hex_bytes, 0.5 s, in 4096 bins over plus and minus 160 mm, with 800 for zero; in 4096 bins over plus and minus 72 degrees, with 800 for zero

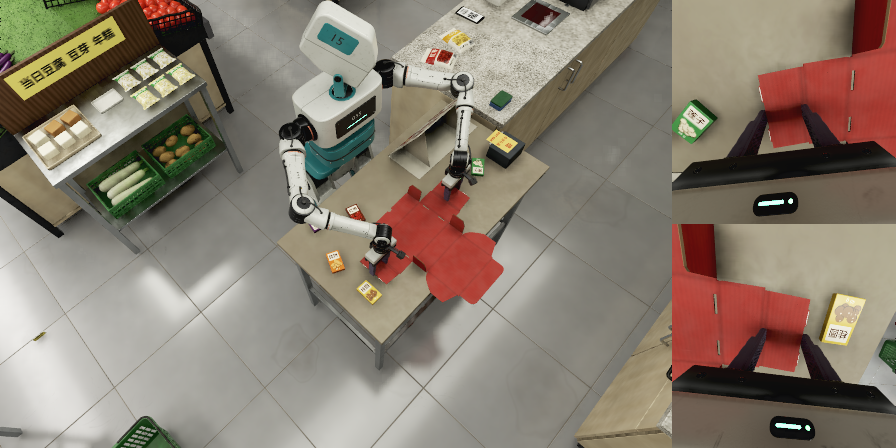R 49 1637 689, -5 100 -5, -70 -7 -71, 65. L 385 1638 1029, 5 100 5, -70 7 -71, 65. Base. Camera 1664, -7 88 48, 100 8 0

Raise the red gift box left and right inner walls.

80175170568A80280A7F380C8B96FA97F8048047FA800800800
